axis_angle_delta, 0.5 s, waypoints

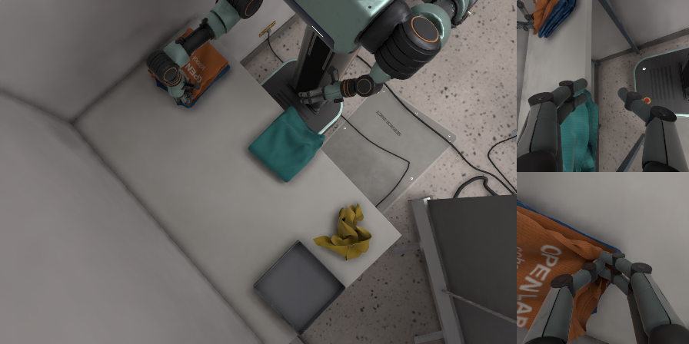R 419 -190 70, -6 13 -99, 82 57 2, 0, tips 0 -6 145, 12 3 147, -12 0 145. L 98 93 45, 49 -55 -68, -79 6 -62, 43, tips 0 31 146, 12 -30 147, -12 -30 146. Base. Camera 513 274 1322, -7 -7 -99, -74 68 0

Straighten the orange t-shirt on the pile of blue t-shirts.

right position: 0.3 0.3 -0.3; gripper: 3.0; thumb: 0.0 -1.9 0.0; index: 0.0 1.9 0.0; middle: 0.0 2.2 0.2
left position: 0.0 0.0 0.0; rotation: 0.45 -0.89 0.02 0.1; gripper: 4.4; thumb: 0.0 0.0 0.0; index: 0.0 0.0 0.0; middle: 0.0 -0.1 0.1
base: 0.0 0.0 0.0
